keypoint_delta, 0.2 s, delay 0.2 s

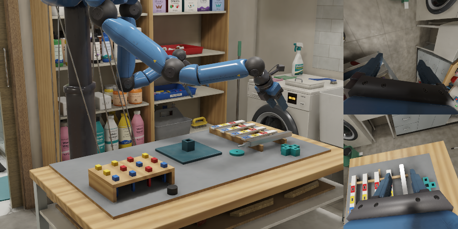R 428 434 1777, 53 76 37, 58 0 -82, 50. L 146 504 2431, 48 85 20, 83 -52 22, 94. Base. Camera 612, 0 26 97, 100 0 0

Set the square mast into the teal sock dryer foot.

R500537499 L501536500 B500500500
